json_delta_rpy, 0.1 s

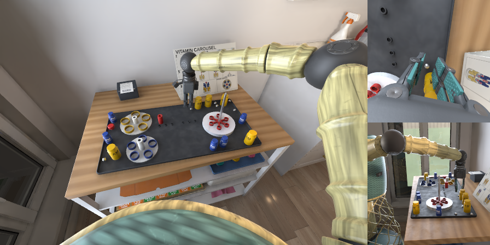R 771 188 861, 1 0 -100, 97 23 1, 28. Camera 128 23 1372, 67 20 -71, 29 -96 0

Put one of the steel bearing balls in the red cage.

{"arm": {"position": {"x": -0.2, "y": -0.7, "z": -4.6}, "rotation": {"roll": 0.0, "pitch": 0.0, "yaw": -0.2}}}
